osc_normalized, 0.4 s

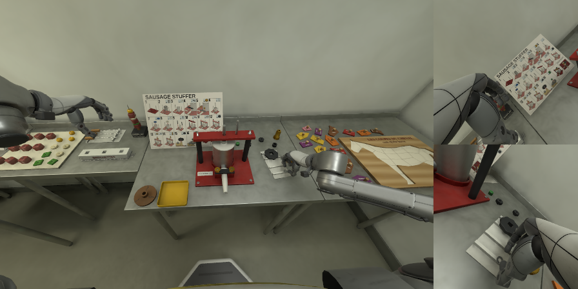R 530 -373 30, 5 1 -100, 97 25 5, 8, tips 17 33 122, 18 69 124, 7 47 80, -11 43 72. L 558 378 314, 17 -5 -98, -95 26 -17, 60, tips 12 -13 134, 25 -89 135, 7 -89 136, -11 -90 132. Base. Head -3 46. Camera 134 -4 638, 69 -4 -72, -5 -100 0

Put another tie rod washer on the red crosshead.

[0.002, 0.004, -0.046, 0.006, -0.001, -0.004, 0.84, 0.000, 0.000, 0.000, 0.000, 0.000, 0.000, 0.000, 0.000, 0.000, 0.000, 0.000, 0.000, 0.000, 0.000, 0.000, 0.000, 0.000, 0.000, -0.16, 0.000, 0.000, 0.000, 0.000, 0.000, 0.000, 0.000, 0.000, 0.000, 0.000, 0.000, 0.000, 0.000, 0.000, 0.000, 0.000, 0.000]
